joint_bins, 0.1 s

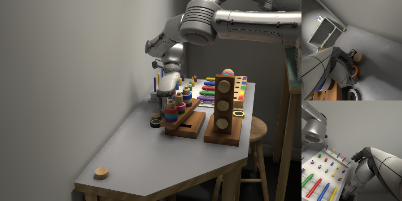R joints 50 74 -20 118 -110 92 -133, 547 -293 245, 0 0 -100, 100 0 0, 104, tips 9 -10 133, 25 112 135, 7 113 135, -11 113 131. L joints 97 13 -112 55 -79 96 -43, 616 25 13, -18 2 -98, -9 -100 0, 35, tips 14 -25 134, 25 -76 135, 7 -76 135, -11 -44 69. Torso joints 660. Base. Camera 317 1044 558, 31 -85 -42, -95 -32 -5

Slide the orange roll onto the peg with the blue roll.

128 128 128 128 128 128 128 255 128 128 128 128 128 128 128 128 128 128 128 128 130 130 129 130 129 129 128 50 128 130 129 128 128 128 128 128 128 128 128 126 128 128 128 128
